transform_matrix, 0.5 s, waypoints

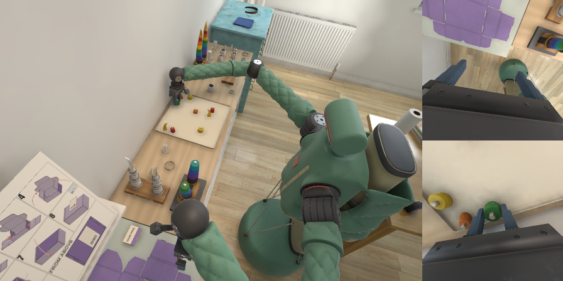R 889 -401 30, 0 0 -100, 22 98 0, 36. L 545 523 349, 0 0 -100, 0 -100 0, 110. Base. Camera 502 732 1102, 7 -63 -77, -97 -23 10
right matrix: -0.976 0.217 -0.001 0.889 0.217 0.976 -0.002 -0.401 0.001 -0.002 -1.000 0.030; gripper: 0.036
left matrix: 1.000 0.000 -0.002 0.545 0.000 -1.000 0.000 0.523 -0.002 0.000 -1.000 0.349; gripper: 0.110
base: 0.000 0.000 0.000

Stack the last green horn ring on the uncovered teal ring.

right matrix: -0.974 0.226 -0.002 0.844 0.226 0.974 -0.001 -0.311 0.002 -0.002 -1.000 0.087; gripper: 0.000
left matrix: 1.000 0.000 -0.001 0.544 0.000 -1.000 0.001 0.524 -0.001 -0.001 -1.000 0.349
base: 0.000 0.001 0.000
